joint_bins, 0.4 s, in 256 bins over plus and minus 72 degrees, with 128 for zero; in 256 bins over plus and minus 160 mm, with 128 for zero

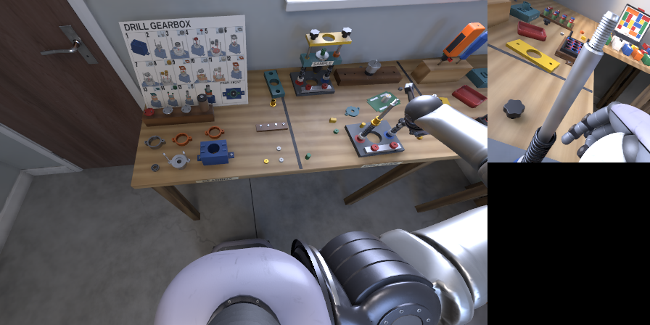R joints 131 81 27 81 56 62 -53, 455 -596 88, 38 -6 -92, -25 -97 -4, 23, tips 13 15 105, 13 64 106, 5 37 62, -8 34 55. Torso joints 813. Base. Head -6 63. Camera 114 -9 615, 45 -4 -89, -10 -99 0

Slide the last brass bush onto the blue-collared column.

130 149 147 161 111 153 123 72 128 128 128 128 128 128 128 128 128 128 128 128 128 128 128 128 128 128
